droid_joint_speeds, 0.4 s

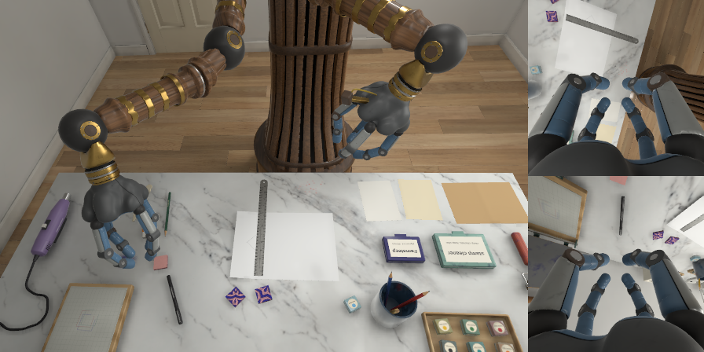R joints -1 63 49 52 -15 -83 -109, 988 -431 212, 50 21 -84, 19 92 34, 40, tips 0 -30 179, 29 0 179, 0 29 179, -29 0 179. L joints -51 90 97 94 -72 -101 18, 724 49 272, -2 -42 -91, -48 -79 38, 40, tips 0 30 179, 30 0 179, 0 -30 179, -30 0 179. Torso joints 358. Camera 1258 -102 852, -60 -7 -80, -5 100 -6

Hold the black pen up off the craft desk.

[0.00, 0.01, 0.01, -0.01, -0.01, 0.00, 0.00, 0.79, 0.000, 0.000, 0.000, 0.000, 0.000, 0.000, 0.000, 0.000, 0.000, 0.000, 0.000, 0.000, 0.00, 0.00, -0.01, 0.00, 0.00, -0.01, 0.00, 0.79, 0.000, 0.000, 0.000, 0.000, 0.000, 0.000, 0.000, 0.000, 0.000, 0.000, 0.000, 0.000, -0.087]
